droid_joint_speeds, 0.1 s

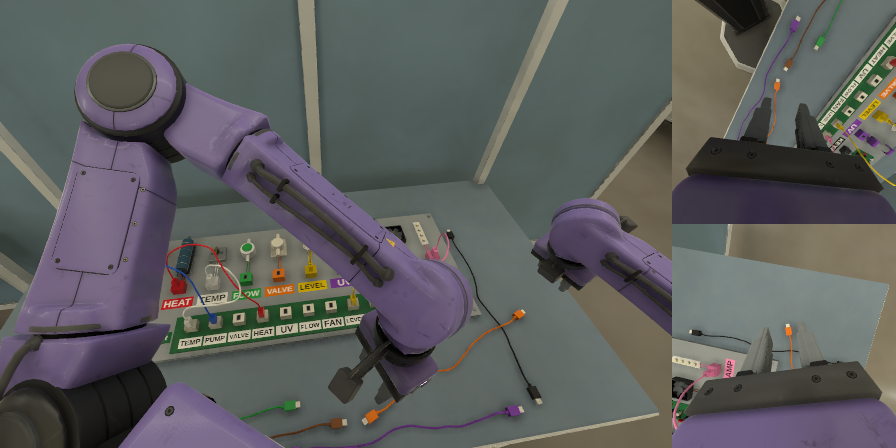R joints 81 38 97 91 -88 -110 -59, 618 -212 177, 36 -26 -90, -56 -83 1, 36. L joints 127 23 70 131 -34 -84 83, 266 41 218, -12 9 -99, 58 82 0, 36. Torso joints 736. Base. Camera 121 35 691, 61 30 -73, 45 -89 0

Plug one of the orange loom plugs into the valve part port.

[-0.26, -0.07, -0.39, 0.24, -1.08, 0.10, 0.54, 0.62, -0.49, -0.38, -0.25, -0.42, 0.07, -0.13, -0.05, 0.62, -0.002, 0.000, 0.000, 0.00]
